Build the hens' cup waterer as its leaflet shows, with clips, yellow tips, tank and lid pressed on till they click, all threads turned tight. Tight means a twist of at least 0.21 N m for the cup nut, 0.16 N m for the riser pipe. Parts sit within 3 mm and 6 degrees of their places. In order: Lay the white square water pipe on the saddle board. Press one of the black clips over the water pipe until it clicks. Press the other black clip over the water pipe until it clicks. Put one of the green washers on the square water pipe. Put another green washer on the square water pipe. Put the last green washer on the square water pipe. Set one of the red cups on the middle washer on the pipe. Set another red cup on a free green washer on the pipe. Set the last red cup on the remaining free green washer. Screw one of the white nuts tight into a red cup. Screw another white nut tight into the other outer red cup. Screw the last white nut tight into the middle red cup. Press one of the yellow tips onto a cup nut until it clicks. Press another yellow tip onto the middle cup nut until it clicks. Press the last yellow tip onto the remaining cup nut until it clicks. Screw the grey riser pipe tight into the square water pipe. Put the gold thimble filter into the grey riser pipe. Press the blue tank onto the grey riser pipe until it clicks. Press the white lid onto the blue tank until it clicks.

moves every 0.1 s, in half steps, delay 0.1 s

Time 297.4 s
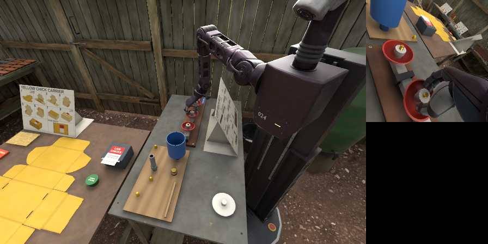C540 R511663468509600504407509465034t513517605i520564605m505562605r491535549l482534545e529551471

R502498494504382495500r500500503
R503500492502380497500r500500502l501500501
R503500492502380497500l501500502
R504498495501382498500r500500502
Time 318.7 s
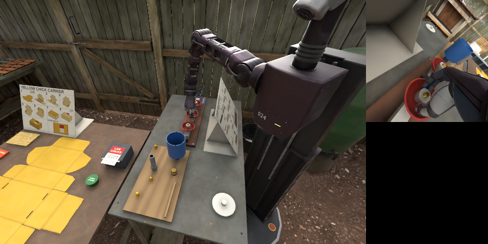C540 R512664468499599514502514401034t513516605i520562606m505563605r492533554l482533549e523555468

R503498500500388500500r500500501
R503500500501388498500
R503500500501386498500
R503498500501388498500
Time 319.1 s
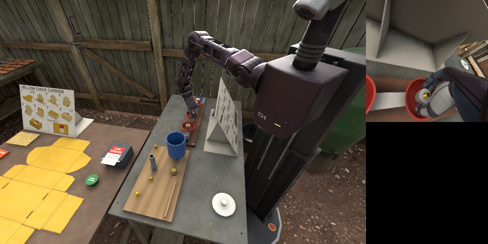C540 R512664468490599510573514433034t513516605i520562606m505563605r492533555l482533550e519556465

R503498500500386500500
R503498500500386500500
R502498501500386500500
R500500500501392498500
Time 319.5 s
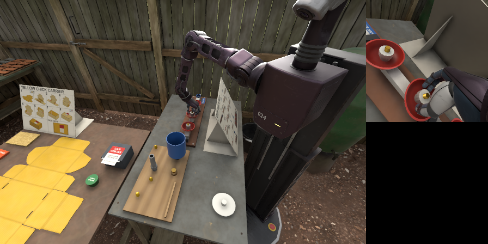C540 R512664468486599499599514506034t513516605i520562606m505563605r492533555l482533550e516555462

R500500500501400498500
R498500499500420500500
R498498499499456502500
hold
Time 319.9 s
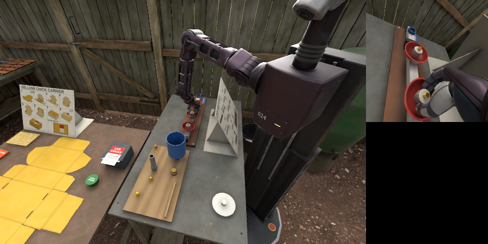C540 R512664468490599491576514564034t513516605i520562606m505563605r492533555l482533550e512553458

hold
hold
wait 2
Rt500510500i500493500m500491500
R501500498503502500500t500512500m500488500
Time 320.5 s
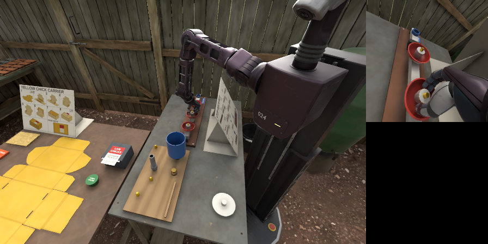C540 R512664468490599490574514565034t513516605i520562606m505563605r492533555l482533550e512552458

R501500498503506500500t500508500i500493500m501492500
R503498500500512500500t500501499m500499499
R501500498500528500500t501514496i499493498m500494497r500501499
R501500498500550500500t503526490i498488495m499488494r500500498l501500498
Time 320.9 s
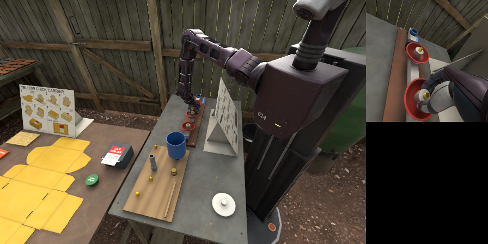C540 R512664468489599492577514562023t513521605i521556606m505556606r492533555l482533550e512552458

R502500497500576500500t505534485i497485494m499485493r500500497
R502498497500592500500
R501498496500602500500i497485495m500484493r500500498l500500498
R502498494500604500500t505531486r500500498
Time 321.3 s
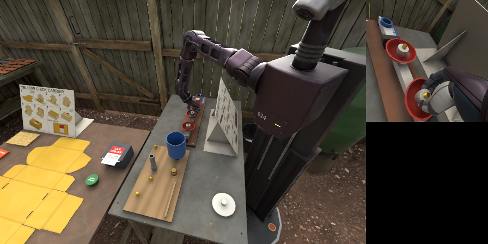C540 R512664468487599498597513519019t512523604i520554605m504555605r492534553l483533548e515554461

R501498496502606501500i498484494r500500498l500500498
R501498496502606501500
R499498494500604503500r500500498l500501498
R498500496500604503500
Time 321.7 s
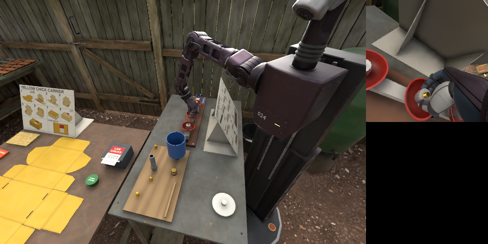C540 R512664468489599508584514448019t512524604i521554605m504556605r492533551l482533546e518556464

R498500496500606500500
R498498499500606500500r500501498l500501499
R498498499502606501500
R498498499502602501500
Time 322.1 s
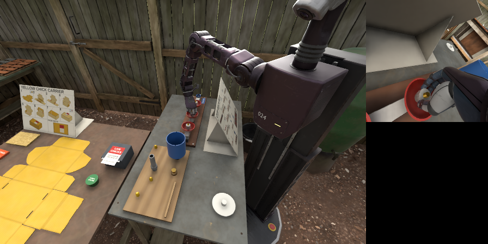C540 R512664468497599513526513404019t512524604i521554605m505556605r492534549l482534544e521556467

R498498499502592501500
R498498499502578501500r499501499l500500499
R500498500503562500500
R501498498501544498500
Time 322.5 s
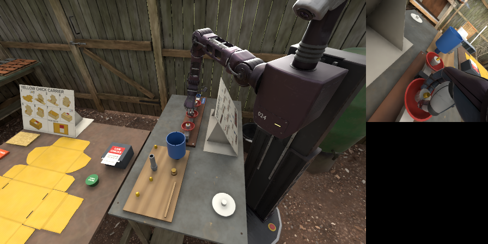C540 R511664468505599513462514409019t512523604i521554605m505556605r492535547l482535543e524554469

R501498498500524500500
hold
Rt509531486m500482492r500501500
hold
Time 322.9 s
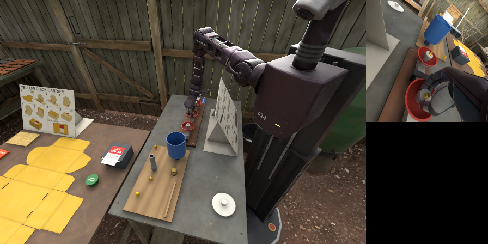C540 R512664468508599511444513418019t510524604i521554605m505557605r491535547l482535543e526553469

hold
hold
R501498498501526498500
R498498499501552498500
R500498500502566501500t509531486
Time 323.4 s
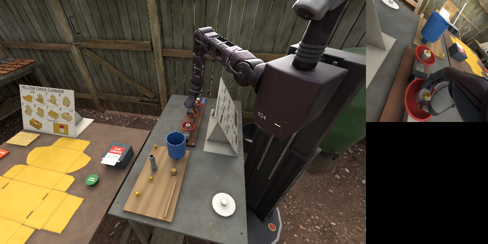C540 R511664468510599510435514425019t511524604i522554605m507556605r491536547l482535543e526553469

R501498498502566501500
R501500498501566498500t511531485
R500500500501562498500
R502498501501540498500
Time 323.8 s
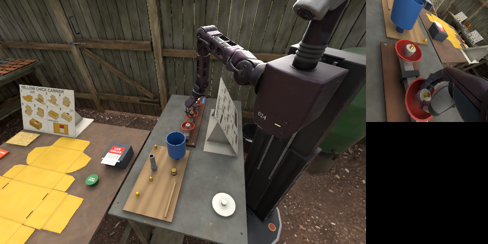C540 R511664468513599505408514462019t508524604i522554605m508557605r491536547l482535543e529552471

Rt514531485i495484494
hold
hold
R502498497502516501500t515531485m497482491
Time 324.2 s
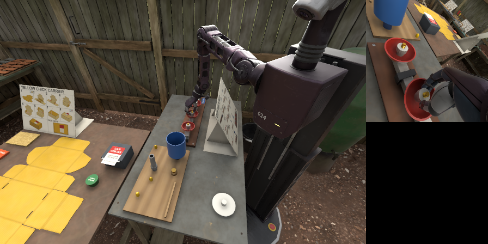C540 R511664468514599504405514473018t509524604i520555605m507556605r491536547l482535543e530551471

R501498498502532501500
R501498498500540500500
R501498498501538498500t517532485
R502498497501524498500m499484493
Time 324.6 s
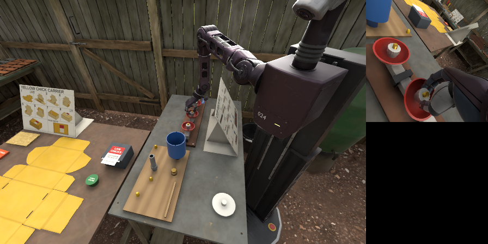C540 R511664469513599501401513492018t509524604i520555605m506555605r491536547l482535543e530551471

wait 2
Rt513525490i498486496m499488495
Rt505509498i499495499m499496498
Rt500499500i500501500m500501500
R501500498500500500500t500497500i499503500m500503500
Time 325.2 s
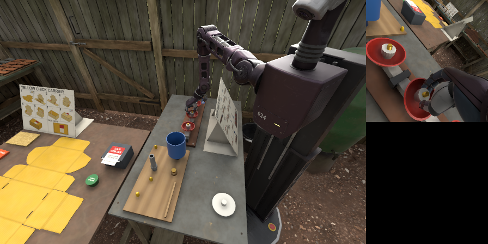C540 R511664469514599500401514499019t508524604i521556606m506555605r491536547l482535543e529551471

Rt501495500i499505500m500505500
Rt503488500i499510499m500510500r500499504l500499503
Rt504491500i499510499r500499503
Rt503495500i500504499m500504500r500498506l501499505
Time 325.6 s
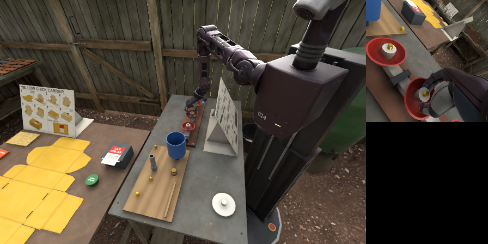C540 R512664469513599500401513499030t509518604i520562606m506561605r491536548l482535543e529552471

Ri500499500m499502500r500500503l500500503
R498486496t501507501i500495501m499496501r500499505l501499504
R500464497t501506501
R498436493501492498500i500496500m500496500
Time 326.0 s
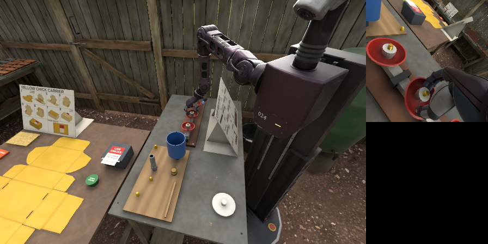C540 R512663469513599500401513499038t512514604i520565605m505564605r492534553l482534548e530551471

R492410481500478500500t500503500i500494500m500496500
R481406460500464500500t501508498i500495499m500496499r500500499
R466420433500454500500t500502500i500497500m500498500r500501500
R452446415498448499500t501511498i500496499m500495499r500500499l500500499
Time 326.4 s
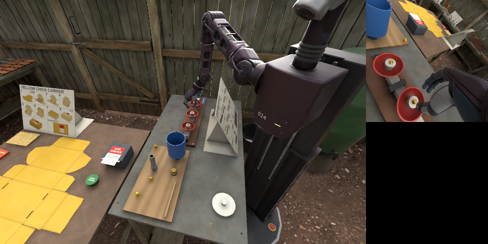C540 R510647465513599503402514485025t513521605i519559605m505559605r492534555l482533550e536535468

R445472404498446499500t500498500i501500500m501500500r500500501l500500501
R444490402497446498500t500497500m500501500
R446498400497446498500l500500501
R446498403498448499500
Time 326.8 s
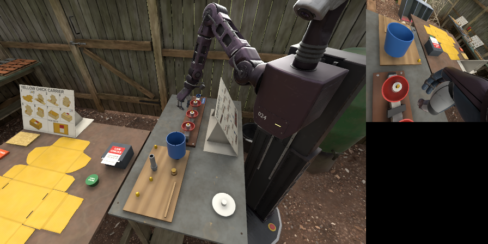C540 R500640447513599507414515450020t513524604i520557605m506557605r492534556l482533550e535531466

R450498401497448500500
R451498397496446499500
R449498395496446499500
R448498394497448498500
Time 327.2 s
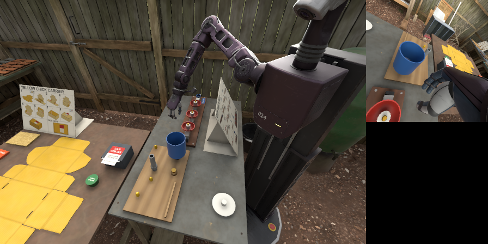C540 R489640428511599510439514422024t513521604i520558605m505558605r492534556l482533551e534546471

R449496390497448500500
R449494385497448500500
R452492382499450502500
R452492382499452502500
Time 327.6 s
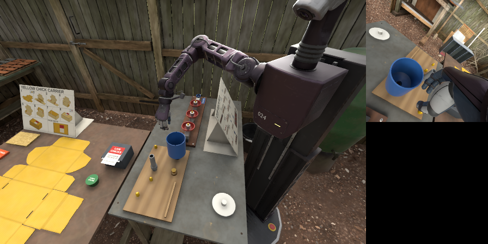C540 R478639406508599511473513405024t513521604i520558605m505558605r492534556l482533551e520566467

R453490381499454504500
R454498379499454504500
R459512380499456504500e433564383
R465540392500458503500
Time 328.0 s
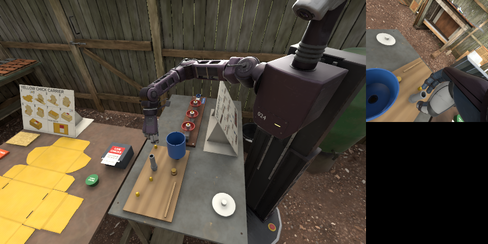C540 R468638382502599512505512401024t513521604i520558605m505558605r492534556l482533551e505587450

R472572415500460503500
R482602438500462503500e478542405
R489616461499466504500e489540419
R495610481499472504500
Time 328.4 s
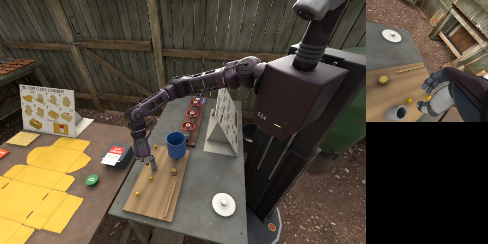C540 R461651363498599512534512407024t513521604i520558605m505558605r492534556l482533551e497597426

R500598493500478503500
R501576498500484503500
R503552500
R503528500502496501500
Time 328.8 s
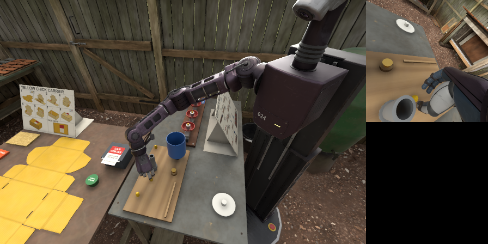C540 R460671360495599511549512414024t513521604i520558605m505558605r492534556l482533551e497605413

hold
R502500501
hold
hold
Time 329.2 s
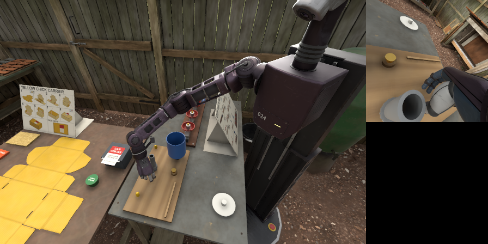C540 R460675360494599511551512415024t513521604i520558605m505558605r492534556l482533551e498606411

hold
hold
R503500500
hold
hold
R503498500
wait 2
R504516498499500502500
R507532498
